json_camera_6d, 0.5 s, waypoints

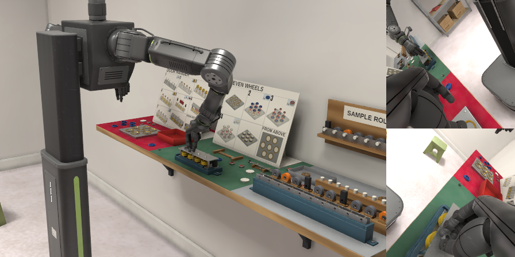R -3 81 1867, 1 97 24, -60 -19 78, 0, tips 13 32 104, 21 46 105, 5 45 105, -8 33 49, -18 33 44. L -347 -141 2234, -1 96 26, -47 -24 85, 18, tips 13 -18 104, 13 -61 106, 6 -37 62, -8 -34 55, -18 -33 50. Base. Camera 640, 1 -96 -27
{"right": {"position": [-0.003, 0.081, 1.867], "rotation": [-0.799, 0.150, -0.583, -0.602, -0.190, 0.776], "gripper": 0.000, "thumb": [0.013, 0.032, 0.104], "index": [0.021, 0.046, 0.105], "middle": [0.005, 0.045, 0.105], "ring": [-0.008, 0.033, 0.049], "little": [-0.018, 0.033, 0.044]}, "left": {"position": [-0.347, -0.141, 2.234], "rotation": [-0.883, 0.118, -0.455, -0.470, -0.237, 0.850], "gripper": 0.018, "thumb": [0.013, -0.018, 0.104], "index": [0.013, -0.061, 0.106], "middle": [0.006, -0.037, 0.062], "ring": [-0.008, -0.034, 0.055], "little": [-0.018, -0.033, 0.050]}, "base": [0.000, 0.000, 0.000]}

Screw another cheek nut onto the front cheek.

{"right": {"position": [-0.005, 0.079, 1.866], "rotation": [-0.958, -0.085, 0.274, 0.287, -0.248, 0.925], "gripper": 0.000, "thumb": [0.014, 0.041, 0.101], "index": [0.019, 0.040, 0.103], "middle": [0.005, 0.039, 0.103], "ring": [-0.008, 0.034, 0.048], "little": [-0.018, 0.035, 0.043]}, "left": {"position": [-0.347, -0.141, 2.233], "rotation": [-0.883, 0.113, -0.456, -0.470, -0.239, 0.850], "gripper": 0.019, "thumb": [0.013, -0.018, 0.105], "index": [0.012, -0.060, 0.105], "middle": [0.006, -0.037, 0.062], "ring": [-0.008, -0.034, 0.054], "little": [-0.017, -0.033, 0.050]}, "base": [0.000, 0.000, 0.000]}
